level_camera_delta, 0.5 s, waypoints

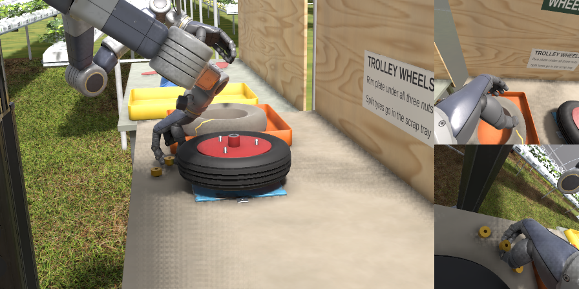R -133 433 1313, 1 100 0, -92 0 39, 19, tips 15 31 123, 24 65 125, 5 65 124, -10 42 56, -22 42 51. L -2 216 1574, 30 73 -61, -93 6 -37, 65, tips 15 -7 124, 21 -87 125, 4 -87 126, -13 -87 122, -28 -89 109. Base. Camera 457, -1 29 96, 100 3 0

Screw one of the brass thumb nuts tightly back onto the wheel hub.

R512402493501473500485t503526490i498486495m500487495r500500500l500500500 L500500500500500500499t500500500i500499500m500499500r500500500 B500500500
